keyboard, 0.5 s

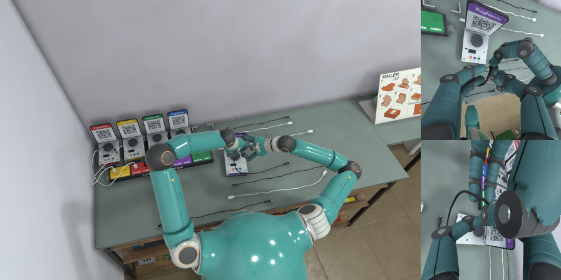R 125 1144 795, -78 56 29, -18 -64 75, 5, tips 0 -12 128, 12 9 130, -12 10 131. L 120 1121 767, 29 89 36, 92 -36 16, 19, tips 0 18 146, 12 -17 147, -12 -19 147. Base. Camera 1388, -1 80 59, 100 1 0

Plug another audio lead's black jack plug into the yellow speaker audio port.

R> x5 L> d1 f2 w2 x9 thumb 0 -6 0 index 0 6 0 middle 0 6 0
